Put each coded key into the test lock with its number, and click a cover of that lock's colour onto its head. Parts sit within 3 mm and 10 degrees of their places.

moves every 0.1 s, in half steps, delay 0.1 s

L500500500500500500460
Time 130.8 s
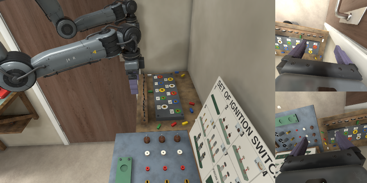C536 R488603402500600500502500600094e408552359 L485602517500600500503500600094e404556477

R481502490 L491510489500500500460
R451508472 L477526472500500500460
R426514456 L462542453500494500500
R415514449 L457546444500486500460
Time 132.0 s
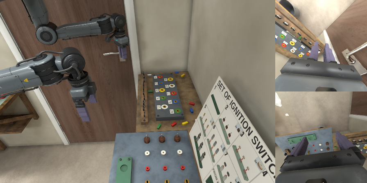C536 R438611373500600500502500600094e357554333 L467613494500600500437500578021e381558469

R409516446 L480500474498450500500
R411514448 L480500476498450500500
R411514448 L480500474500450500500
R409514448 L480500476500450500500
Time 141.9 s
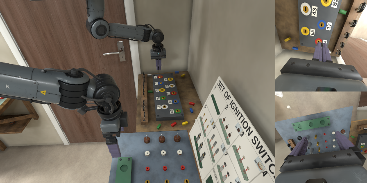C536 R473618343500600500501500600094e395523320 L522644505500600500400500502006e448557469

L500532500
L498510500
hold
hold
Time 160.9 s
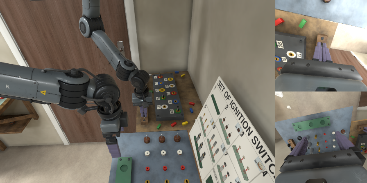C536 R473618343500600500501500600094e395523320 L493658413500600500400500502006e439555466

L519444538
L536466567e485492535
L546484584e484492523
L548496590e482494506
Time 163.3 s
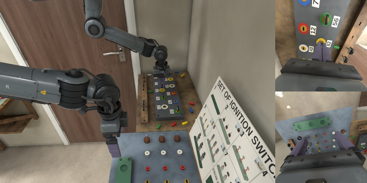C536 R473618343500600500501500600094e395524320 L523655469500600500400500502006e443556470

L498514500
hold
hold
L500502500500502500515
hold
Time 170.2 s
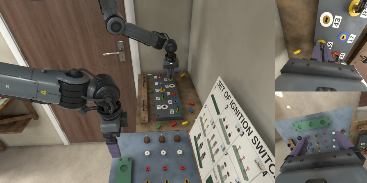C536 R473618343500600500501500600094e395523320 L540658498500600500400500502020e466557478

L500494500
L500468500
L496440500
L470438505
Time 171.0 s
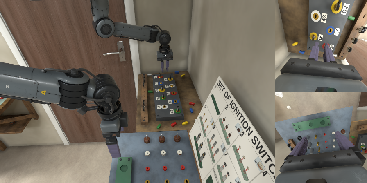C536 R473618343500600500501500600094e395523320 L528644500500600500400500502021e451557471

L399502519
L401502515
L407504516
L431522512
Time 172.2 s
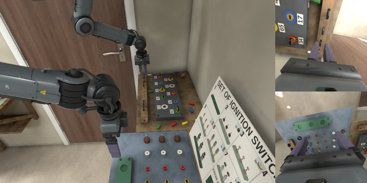C536 R473618343500600500501500600094e395523320 L495653505500600500400500502021e429551469

L502532498
L500518500
hold
hold
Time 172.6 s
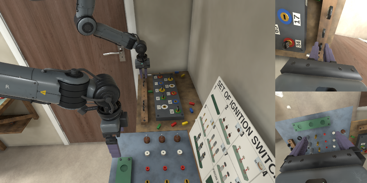C536 R473618343500600500501500600094e395523320 L496658505500600500400500502021e431552472

L500500498500500500479
hold
L500500500
hold
hold
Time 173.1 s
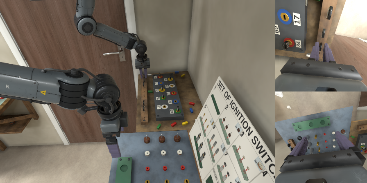C536 R473618343500600500501500600094e395523320 L496658505500600500400500502011e431552472

hold
hold
hold
L502468498
L509438493
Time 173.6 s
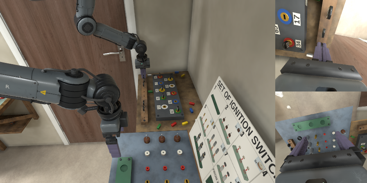C536 R473618343500600500501500600094e395523320 L496657505500600500400500502006e431552472

L536444479
L567464460
L584482448
L586496446
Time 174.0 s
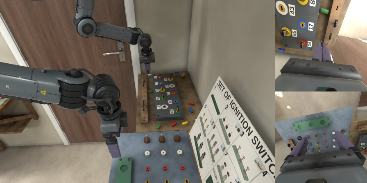C536 R473618343500600500501500600094e395523320 L506646499500600500400500502006e432552467

L586500448
L588500446e556514515
L588500446
L584502450
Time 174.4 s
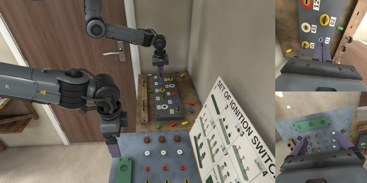C536 R473618343500600500501500600094e395523320 L525646487500600500400500502006e443556469

L570514456
L551522467
L527516484
hold
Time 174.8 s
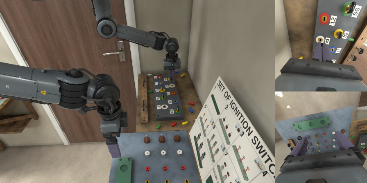C536 R473618343500600500501500600094e395523319 L539649478500600500400500502006e457558470

hold
hold
hold
L500510500
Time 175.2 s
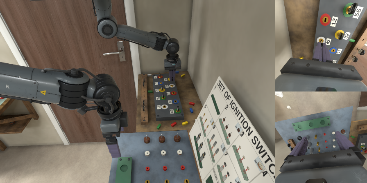C536 R473618343500600500501500600094e395523320 L539650478500600500400500502006e458558470

L500518500
L500522500
L500524500
L500526500
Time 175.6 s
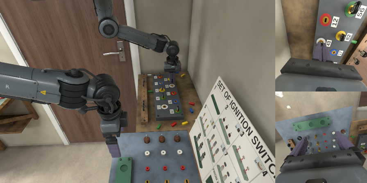C536 R473618343500600500501500600094e395523320 L539654478500600500400500502006e459558471

L500524500
L500516500
hold
L500502500
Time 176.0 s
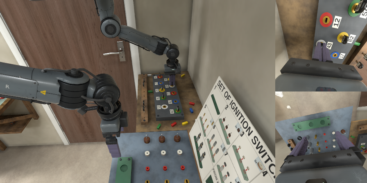C536 R473618343500600500501500600094e395523320 L539658478500600500400500502006e462558472

hold
L500502500500500500515
hold
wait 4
L500494500
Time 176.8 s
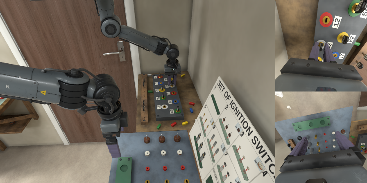C536 R473618343500600500501500600094e395523320 L539658478500600499400500502021e462558472

L500468500
L494444503
L467446511
L438460522e429494496
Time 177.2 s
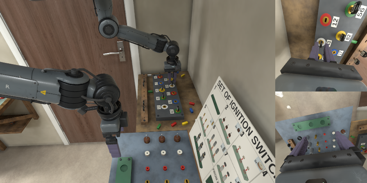C536 R473618343500600500501500600094e395523320 L539651478500600500400500502021e458558470

L416480529
L409494534
L406500532
L406502532
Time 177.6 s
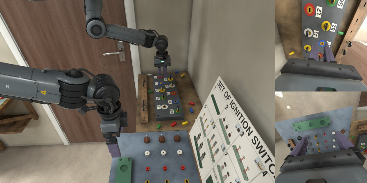C536 R473618343500600500501500600094e395524320 L523646484500600500400500502021e442556469

L406502532
L410504532e439474495
L428516524
L451524518
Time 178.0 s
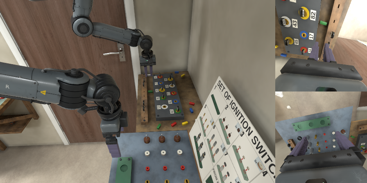C536 R473618343500600500501500600094e395523320 L502646491500600499400500502021e427550466

L477518508
L492506503
hold
hold
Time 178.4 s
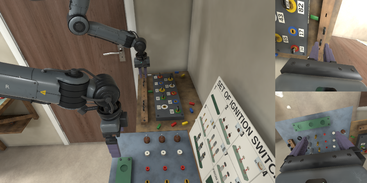C536 R473618343500600500501500600094e395523320 L495650494500600500400500502021e424549467

hold
hold
L502516500
L500534500
L500538500
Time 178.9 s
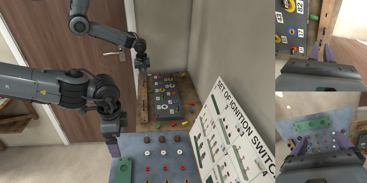C536 R473618343500600500501500600094e395523320 L495652494500600499400500502021e425549468

L500532500
L500518500
hold
hold
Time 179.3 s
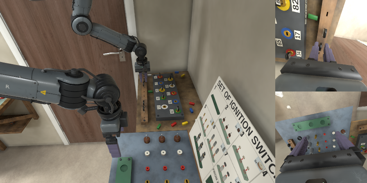C536 R473618343500600500501500600094e395523320 L495658494500600500400500502021e427550470

L500500500500500500479
hold
hold
hold
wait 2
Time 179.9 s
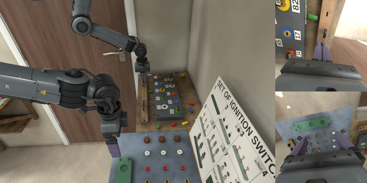C536 R473618343500600500501500600094e395523320 L495658493500600500400500502006e427550470

hold
hold
L502468500
L512442499
L543452492
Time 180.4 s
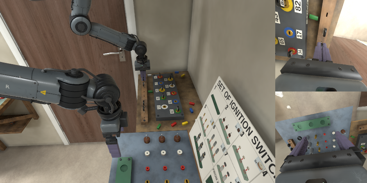C536 R473618343500600500501500600094e395523320 L496653493500600500400500502006e426550469

L575474485e541518504
L593490482
L591500484
L581506485
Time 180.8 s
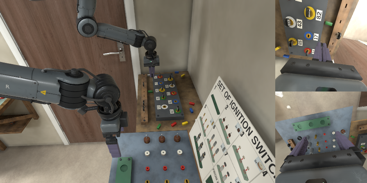C536 R473618343500600500501500600094e395523320 L512648490500600500400500502006e434553468

L561512489
L534508493
hold
hold
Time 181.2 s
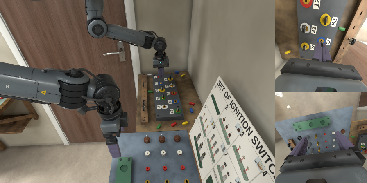C536 R473618343500600500501500600094e395523320 L523650488500600500400500502006e445556470

hold
hold
L498510500
L498520500
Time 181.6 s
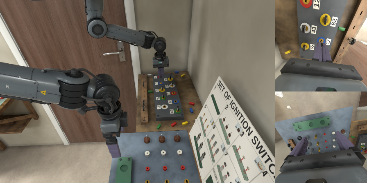C536 R473618343500600500501500600094e395523320 L523650488500600500400500502006e445556470

L500524500
L502524500
L500526500
L498524500
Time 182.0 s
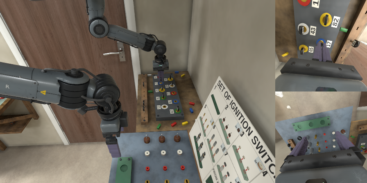C536 R473618343500600500501500600094e395523320 L523656488500600499400500502006e447556472

L498514500
L500506500
L500502500
hold
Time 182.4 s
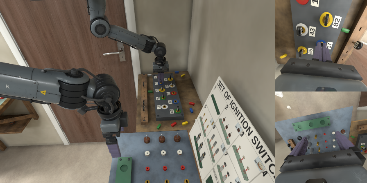C536 R473618343500600500501500600094e395523320 L523658488500600499400500502006e448556472

L500502500500500500515
hold
hold
hold
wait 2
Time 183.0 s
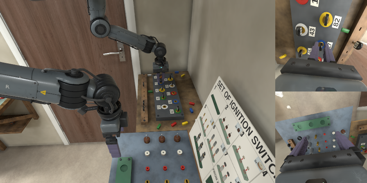C536 R473618343500600500501500600094e395523320 L523658488500600499400500502021e448556472

L500494500
L498466500
L492438499
L459444492e438488483
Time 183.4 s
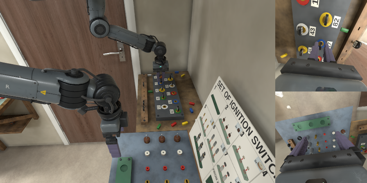C536 R473618343500600500501500600094e395523320 L523655488500600499400500502021e447556472

L424464483
L400484479500500500500
L400498477
L416516481
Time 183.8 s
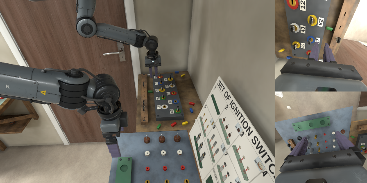C536 R473618343500600500501500600094e395524320 L509646485500600500400500502021e430552467

L441526487
L469518493
L490506497
hold
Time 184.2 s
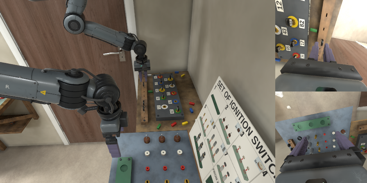C536 R473618343500600500501500600094e395524320 L495650482500600500400500502021e420547467

hold
L500518500
L500534500
L502536500
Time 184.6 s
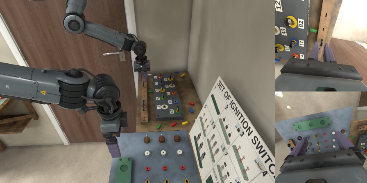C536 R473618343500600500501500600094e395523320 L495651482500600500400500502021e421547467

L500530500e513506515
L500518500
hold
hold
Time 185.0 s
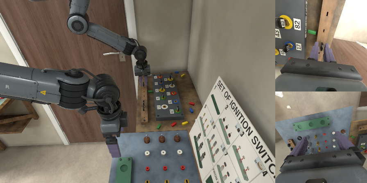C536 R473618343500600500501500600094e395524320 L495658482500600500400500502021e424549470

L498500500500500500479
hold
hold
hold
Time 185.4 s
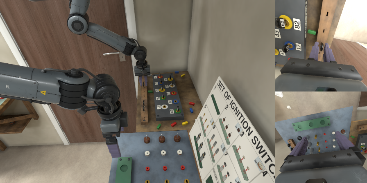C536 R473618343500600500501500600094e395524320 L495658482500600500400500502018e424549470

hold
hold
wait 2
L502466498
L507432493
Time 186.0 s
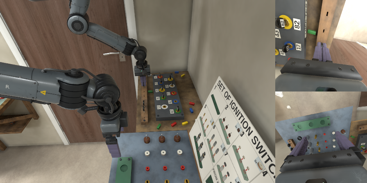C536 R473618343500600500501500600094e395524320 L495658482500600500400500502006e424549470

L526430476
L548444452
L567468436
L574490429
